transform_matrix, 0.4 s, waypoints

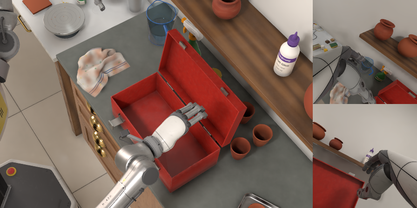R 736 88 347, 48 66 -57, 45 38 81, 53, tips 13 16 134, 24 86 135, 6 86 135, -11 86 131. L 401 429 440, 74 -8 -67, 10 -97 23, 104, tips 9 10 133, 25 -112 135, 7 -113 135, -11 -113 131. Camera 766 -678 1621, -9 53 -85, 98 19 1
right matrix: -0.753 0.451 0.480 0.736 0.647 0.376 0.663 0.088 0.119 0.810 -0.575 0.347; gripper: 0.053; thumb: 0.013 0.016 0.134; index: 0.024 0.086 0.135; middle: 0.006 0.086 0.135; ring: -0.011 0.086 0.131
left matrix: 0.663 0.104 0.741 0.401 0.242 -0.967 -0.080 0.429 0.708 0.233 -0.666 0.440; gripper: 0.104; thumb: 0.009 0.010 0.133; index: 0.025 -0.112 0.135; middle: 0.007 -0.113 0.135; ring: -0.011 -0.113 0.131

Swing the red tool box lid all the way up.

done
